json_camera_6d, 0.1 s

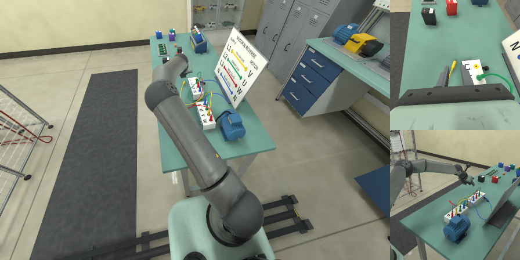R -75 -355 930, -2 -14 99, 98 -19 0, 28. Camera 653, 0 -60 -80
{"arm": {"position": [-0.075, -0.355, 0.930], "rotation": [-0.186, -0.973, -0.137, 0.982, -0.188, -0.004], "gripper": 0.028}}

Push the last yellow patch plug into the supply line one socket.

{"arm": {"position": [-0.078, -0.336, 0.958], "rotation": [-0.070, -0.987, -0.143, 0.996, -0.077, 0.043], "gripper": 0.028}}
